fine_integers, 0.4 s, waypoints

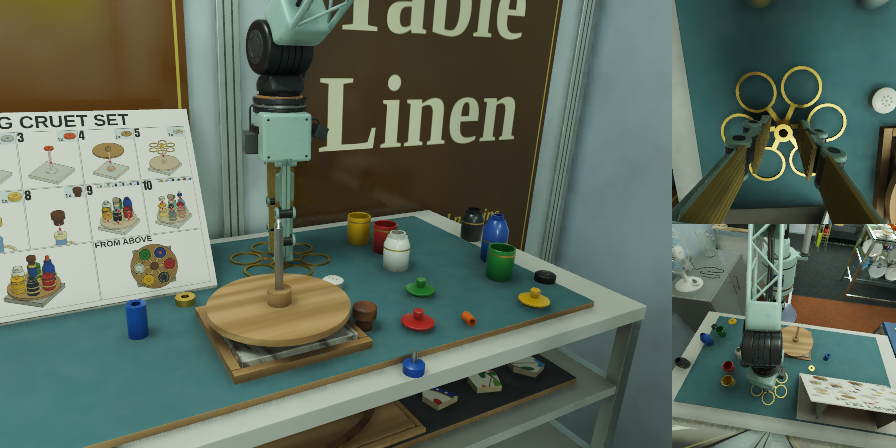R 1005 114 42, 0 0 -100, -99 17 0, 39. Camera 174 451 381, 83 -45 -32, -47 -88 3
100542,11387,4234,20199,-24022,-23,3882

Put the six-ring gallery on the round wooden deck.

100597,11419,4323,20203,-24027,-17,1966
